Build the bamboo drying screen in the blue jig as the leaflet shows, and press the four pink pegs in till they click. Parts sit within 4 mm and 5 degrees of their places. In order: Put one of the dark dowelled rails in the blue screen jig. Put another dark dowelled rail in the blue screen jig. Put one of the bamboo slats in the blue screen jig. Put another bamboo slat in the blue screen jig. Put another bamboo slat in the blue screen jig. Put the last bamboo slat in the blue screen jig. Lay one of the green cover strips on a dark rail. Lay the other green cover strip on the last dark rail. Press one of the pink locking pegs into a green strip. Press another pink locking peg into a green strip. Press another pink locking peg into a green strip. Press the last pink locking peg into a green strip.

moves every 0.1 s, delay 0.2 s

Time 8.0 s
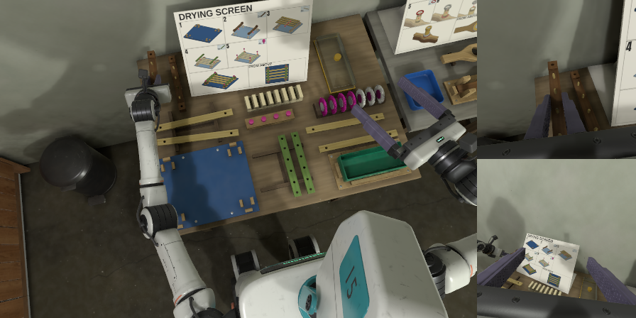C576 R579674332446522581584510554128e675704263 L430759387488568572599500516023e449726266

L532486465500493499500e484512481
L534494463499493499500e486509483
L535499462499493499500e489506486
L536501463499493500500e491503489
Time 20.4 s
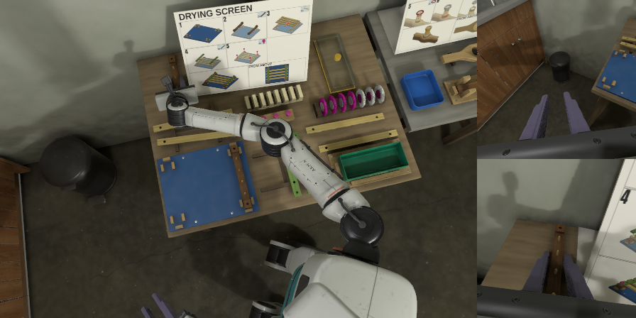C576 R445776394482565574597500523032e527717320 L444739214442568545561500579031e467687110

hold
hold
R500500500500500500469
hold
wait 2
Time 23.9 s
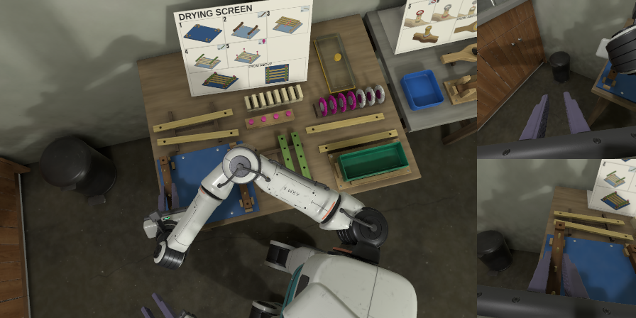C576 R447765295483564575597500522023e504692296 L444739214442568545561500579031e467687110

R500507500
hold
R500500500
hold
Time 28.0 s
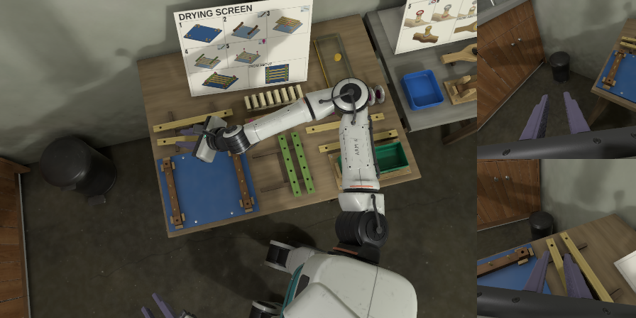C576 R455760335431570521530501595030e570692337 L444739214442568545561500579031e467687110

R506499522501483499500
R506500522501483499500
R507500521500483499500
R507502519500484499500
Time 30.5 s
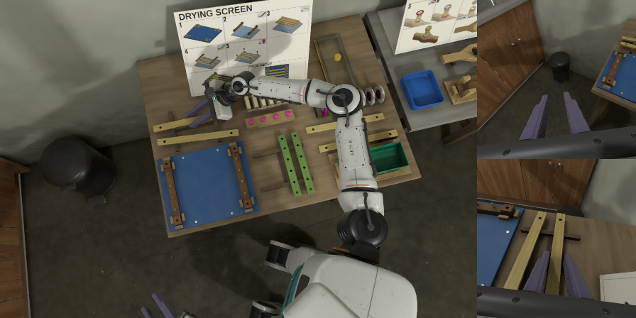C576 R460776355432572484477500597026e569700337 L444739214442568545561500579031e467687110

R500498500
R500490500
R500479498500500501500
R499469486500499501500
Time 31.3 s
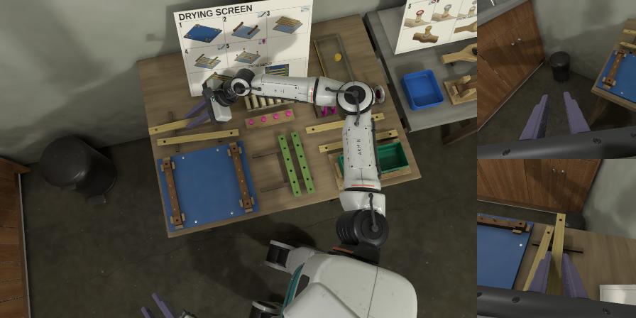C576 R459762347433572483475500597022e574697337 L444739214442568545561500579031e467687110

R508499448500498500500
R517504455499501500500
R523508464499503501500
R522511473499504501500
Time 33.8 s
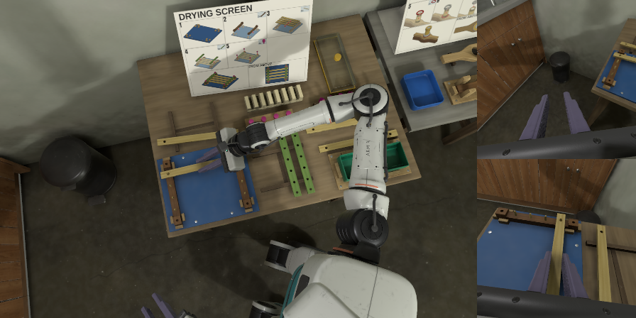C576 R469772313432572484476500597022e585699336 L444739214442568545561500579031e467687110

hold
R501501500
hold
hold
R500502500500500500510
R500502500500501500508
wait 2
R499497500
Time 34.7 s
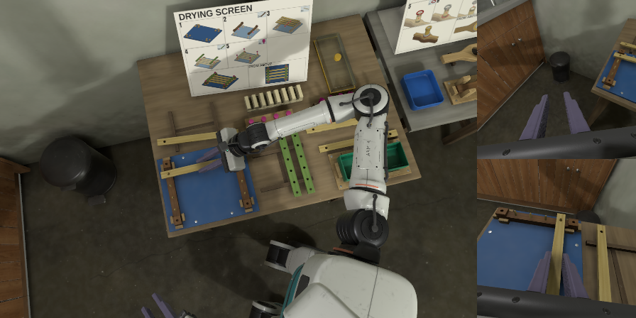C576 R470773313432572484477500597032e585699336 L444739214442568545561500579031e467687110

R499486501500499500500
R496476504
R484473513500500499500
R473476525501500498500e476488503 Le500501500
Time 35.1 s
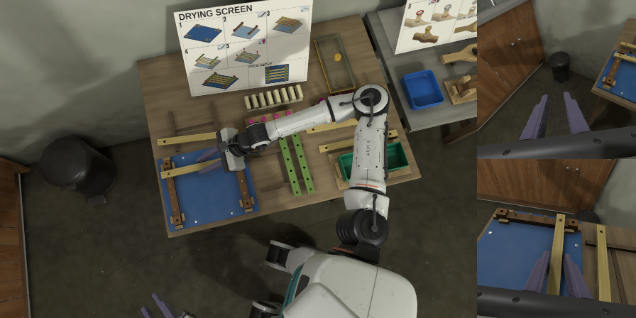C576 R469770314432572484477500597030e586699336 L444739214442568545561500579031e467687110

R475484537501502497500
R486491545501505497500
R504500542500506497500
R517504534500506499500
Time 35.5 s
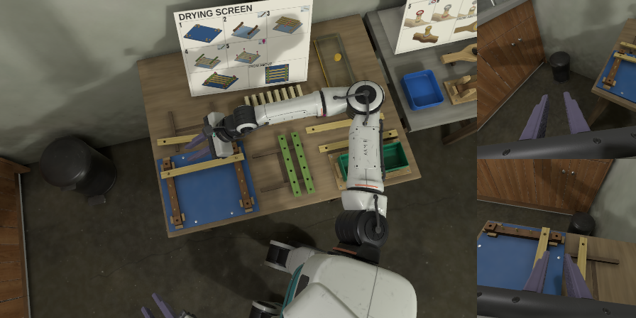C576 R461760324434574485478500597030e579695337 L444739214442568545561500579031e467687110

R519508523501505500500
R513510513501503500500
R506508506
hold
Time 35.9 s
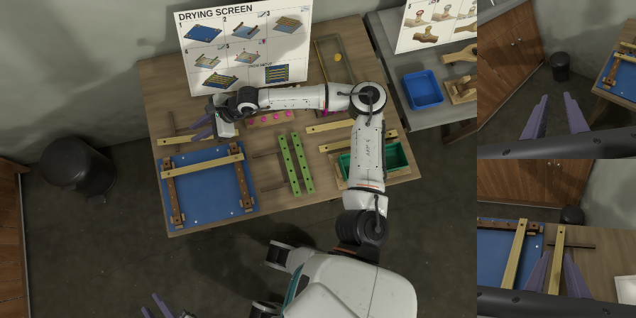C576 R465762339435575490486500599030e582697337 L444739214442568545561500579031e467687110

hold
hold
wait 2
R499499500
hold
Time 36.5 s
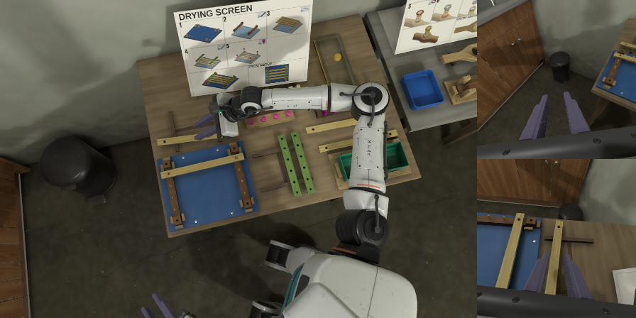C576 R467764340435575491486500599030e584697337 L444739214442568545561500579031e467687110

hold
hold
R498510499
R495520499
R495524499
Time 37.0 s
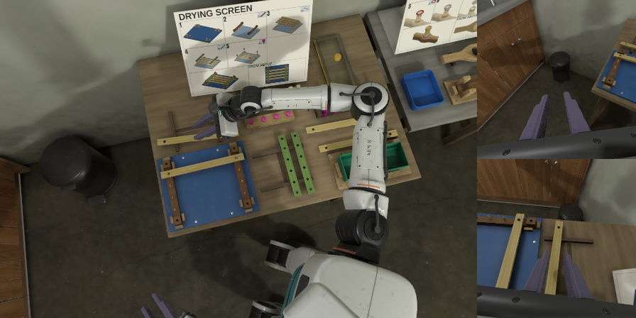C576 R467763340435575491486500599030e583697337 L444739214442568545561500579031e467687110

R497521499
R499517500
R500513500
hold
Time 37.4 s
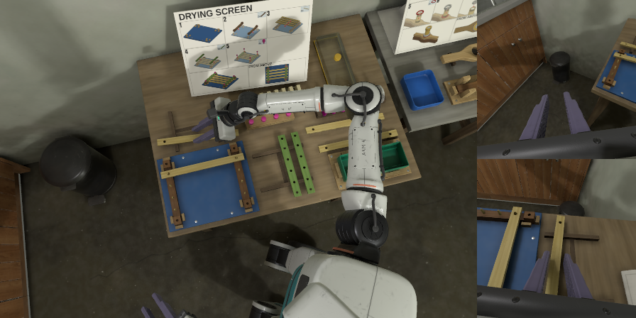C576 R465772340435575491486500599030e579698337 L444739214442568545561500579031e467687110

hold
R500500500
R500500500
R500500500499501500470
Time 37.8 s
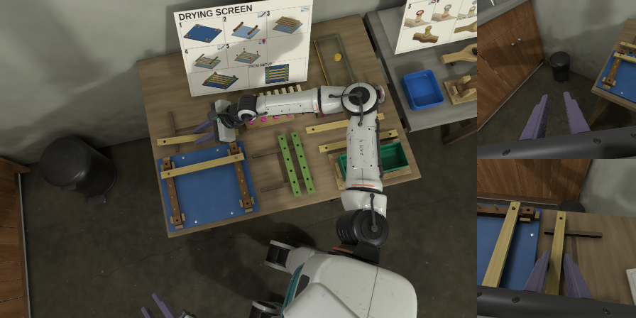C576 R465776340435575491486500599030e578698337 L444739214442568545561500579031e467687110

hold
R500500500500500500500
hold
R500499500
R500491500
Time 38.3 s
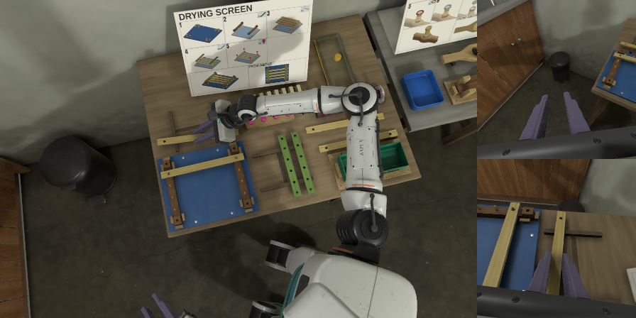C576 R465776340435575491487500599022e578698337 L444739214442568545561500579031e467687110

R500481499
R502471492500499500500
R503466483500498500500
R506472470500497500500
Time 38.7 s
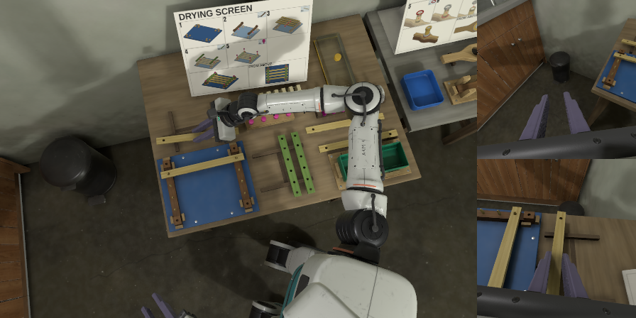C576 R465770339435575491487500599022e580698337 L444739214442568545561500579031e467687110

R508483458500497500500
R509492453500497500500
R509498453500496500500
R509503458499496500500
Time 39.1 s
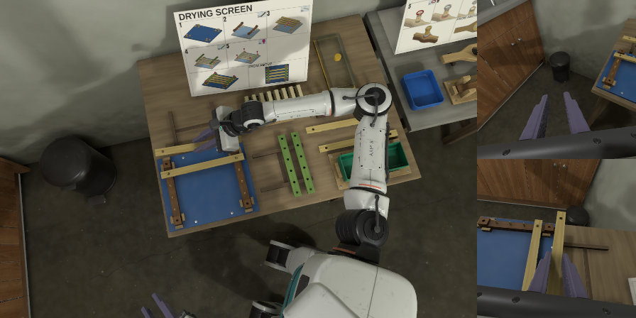C576 R468760325435575490483499599022e585697336 L444739214442568545561500579031e467687110

R508506464499496500500
R505510472
R503513480500498500500
R502513489e495498501
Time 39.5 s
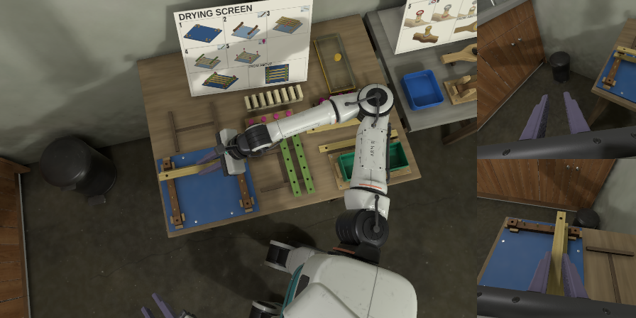C576 R471761307436575486478499598022e587698336 L444739214442568545561500579031e467687110

R501511497e497498501
R501506500e498499500
hold
R500500500
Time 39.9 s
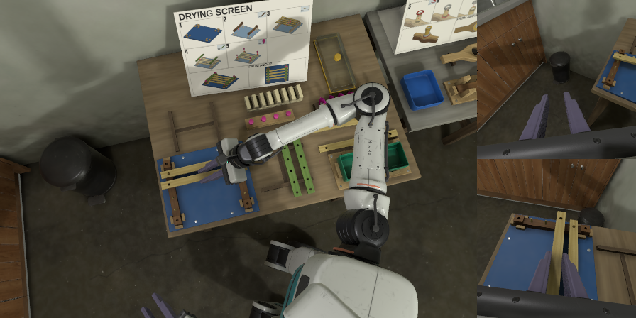C576 R472766303436575485477500597022e585698336 L444739214442568545561500579031e467686110

hold
R500501500
R500504500
R500507500
R500508501
R500508501
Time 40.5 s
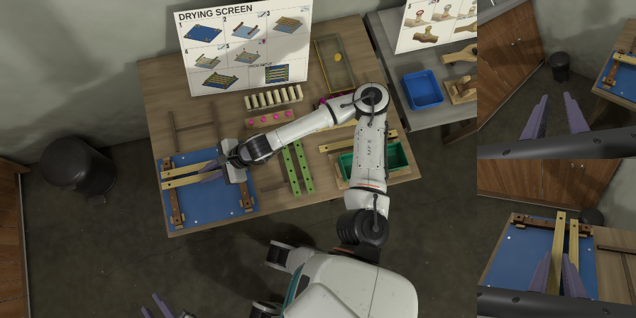C576 R472767303436575485477499597022e584698336 L444739214442568545561500579031e467686110

R500508500
R500508500
R500505500
hold
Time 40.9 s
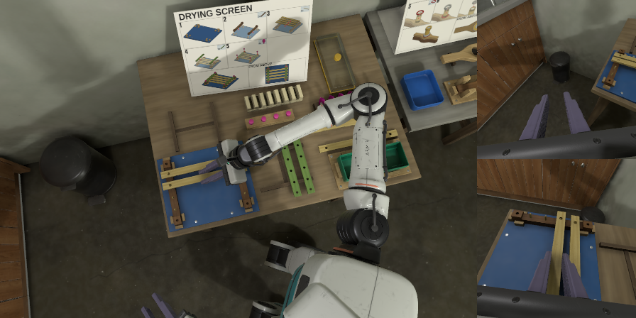C576 R472771304436575485477499597022e583698337 L444739214442568545561500579031e467686110

hold
R500500500500500500510
R500500500500500500508
hold
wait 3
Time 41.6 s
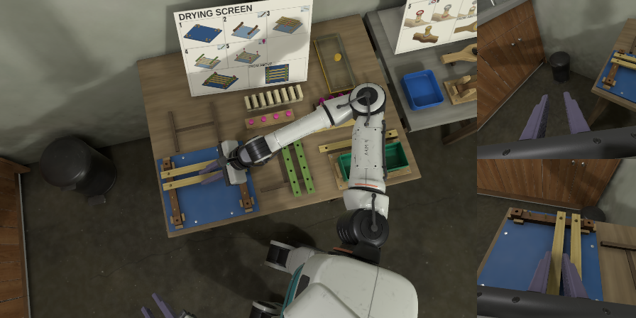C576 R472772304436575485477499597022e583698337 L444739214442568545561500579031e467686110

R500494500
R500484500
R497471501500499500500
R494461502500498501500
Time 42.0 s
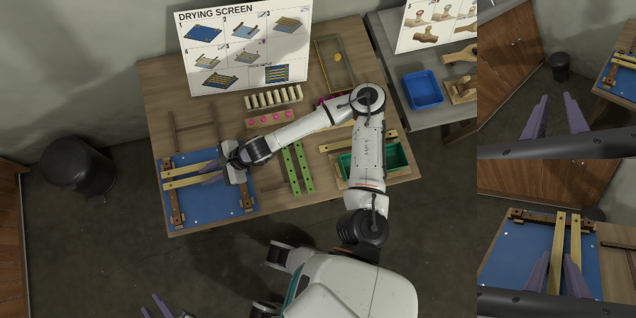C576 R472771304436575485477499597030e583698337 L444739214442568545561500579031e467686110

R487456503499495502500
R479457506498492503500
R473462507498490504500
R472469507498489504500
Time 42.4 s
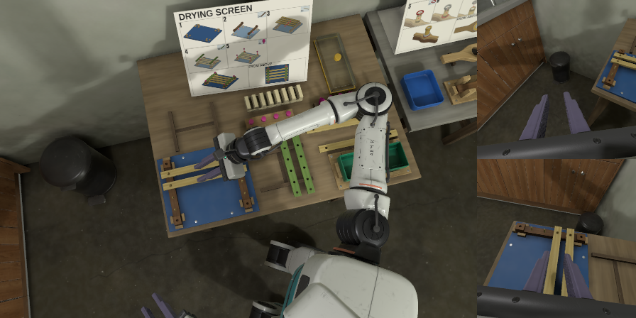C576 R469756305435574483473499596030e585697336 L444739214442568545561500579031e467686110

R475476507499490504500
R480482506499492504500
R488489503499495503500e490495500
R495496501e496496500
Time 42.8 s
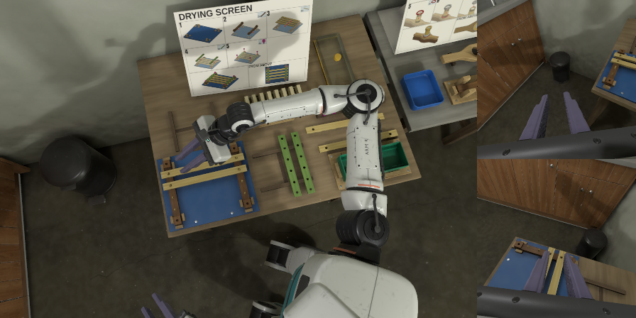C576 R458741308435570470459500591030e576694337 L444739214442568545561500579031e467686110

hold
R500500500500500500500
R500500500
hold
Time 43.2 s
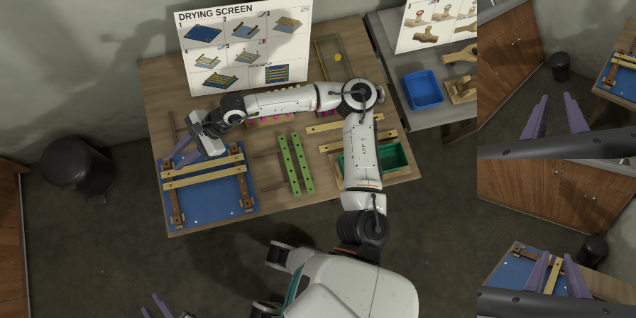C576 R455738308435568467454500589030e573692337 L444739214442568545561500579031e467686110

B497500498
B489500492
B477500484
B465501475
R502498501 B454501468
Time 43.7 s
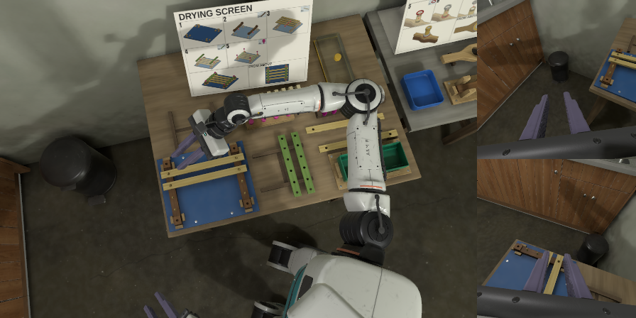C576 R459739309434568468456500590030e576692337 L447739215443568546563500578031e467686111

R502499501 L501499500 B446502463
B441502459
B438503457
L500500500 B437503456
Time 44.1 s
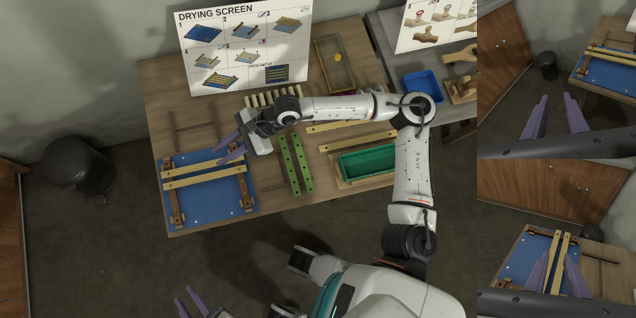C576 R491739313431568474465500594030e607692328 L469739220448568551570500571031e478686114

B438502457
B442502460
B449502464
B458502470
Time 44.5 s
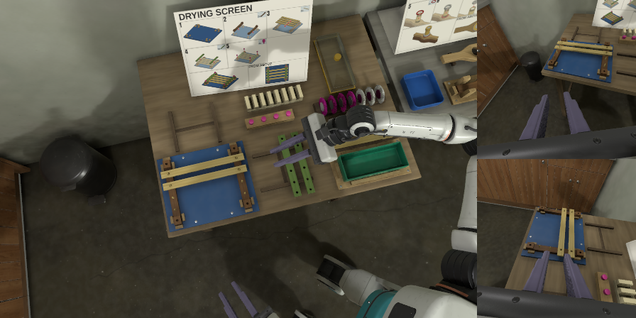C576 R533738311428568484478500598030e650692311 L498739222455568558579500561031e493686116

B468501477
B480500485
R498501500 L499501500 B492500493
B506500492
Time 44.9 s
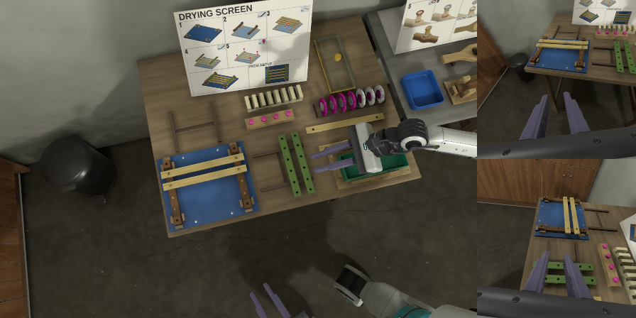C576 R558738307427568490486500599030e678692296 L517739221460568561584500555031e503686117

B520500481
B534499465
R500502502 L500501502 B546498452
R501501502 L500501502 B554497444
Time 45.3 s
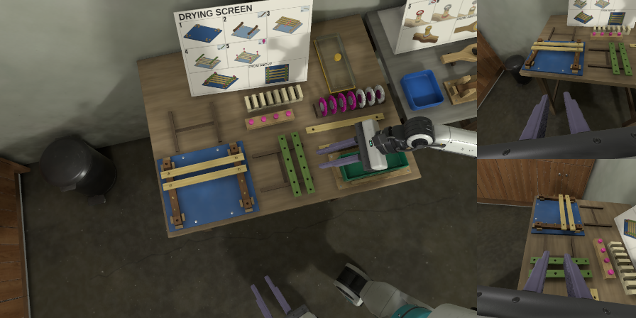C576 R561738313427568494491500600030e681692295 L515739229463568563586500551031e500686122

B558496440
B557496440
B552497445
B543498454
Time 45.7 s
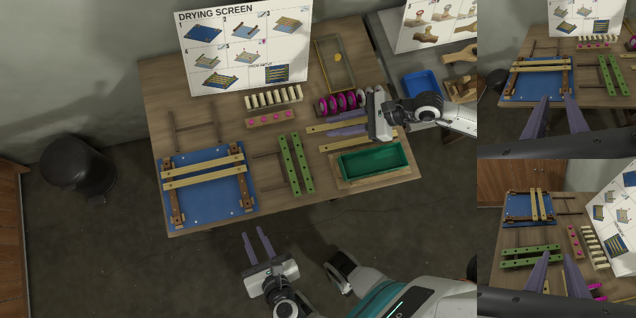C576 R570739339427568506508500600030e685692300 L510739264474568568594500535031e478686159

B532499466
R500499499 B518500481
R499499499
L500498497
